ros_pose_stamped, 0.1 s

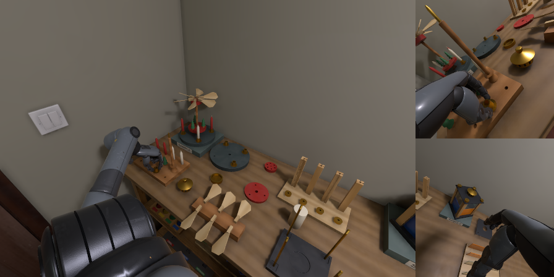R 549 -256 1149, 0 0 -100, 100 0 0, 96, tips 17 -13 122, 29 106 123, 6 107 125, -18 107 121. L 269 705 865, 3 0 -100, -100 0 -3, 6, tips 16 -31 124, 25 -62 125, 6 -44 75, -13 -40 66. Base. Head 54 36. Camera 102 71 1471, 48 65 -59, 81 -59 0
right_pose: {position: {x: 0.5494, y: -0.2556, z: 1.1493}, orientation: {x: -0.707, y: -0.707, z: 0.000, w: 0.000}}
right_gripper: {position: 0.0960}
right_thumb: {thumb_x: 0.0168, thumb_y: -0.0127, thumb_z: 0.1219}
right_index: {index_x: 0.0291, index_y: 0.1060, index_z: 0.1235}
right_middle: {middle_x: 0.0056, middle_y: 0.1070, middle_z: 0.1246}
right_ring: {ring_x: -0.0180, ring_y: 0.1068, ring_z: 0.1211}
left_pose: {position: {x: 0.2688, y: 0.7054, z: 0.8650}, orientation: {x: -0.706, y: 0.708, z: -0.011, w: 0.010}}
left_gripper: {position: 0.0059}
left_thumb: {thumb_x: 0.0165, thumb_y: -0.0306, thumb_z: 0.1238}
left_index: {index_x: 0.0249, index_y: -0.0623, index_z: 0.1251}
left_middle: {middle_x: 0.0056, middle_y: -0.0437, middle_z: 0.0745}
left_ring: {ring_x: -0.0131, ring_y: -0.0402, ring_z: 0.0664}
base: {forward: 0.0000, left: 0.0000, turn_left: 0.000}
head: {pan: 0.941, tilt: 0.628}

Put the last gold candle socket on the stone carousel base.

right_pose: {position: {x: 0.5494, y: -0.2558, z: 1.1492}, orientation: {x: -0.707, y: -0.707, z: 0.000, w: 0.000}}
left_gripper: {position: 0.0000}
left_thumb: {thumb_x: 0.0176, thumb_y: -0.0362, thumb_z: 0.1217}
left_index: {index_x: 0.0250, index_y: -0.0578, index_z: 0.1230}
left_middle: {middle_x: 0.0056, middle_y: -0.0437, middle_z: 0.0715}
left_ring: {ring_x: -0.0131, ring_y: -0.0402, ring_z: 0.0634}
head: {pan: 0.940, tilt: 0.629}
